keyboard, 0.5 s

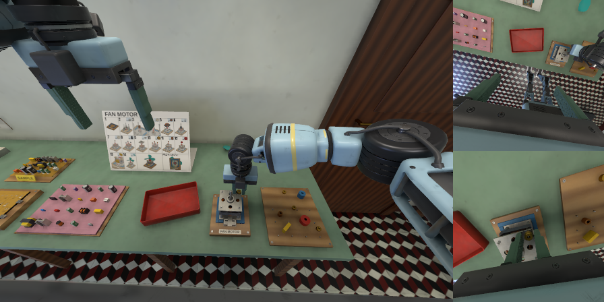R 48 498 326, 1 100 0, 100 -1 -8, 23. L -201 144 238, 0 100 0, 100 0 -3, 110. Base. Head 2 42. Camera 607, 0 67 74, 100 0 0

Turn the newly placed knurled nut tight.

R> x14
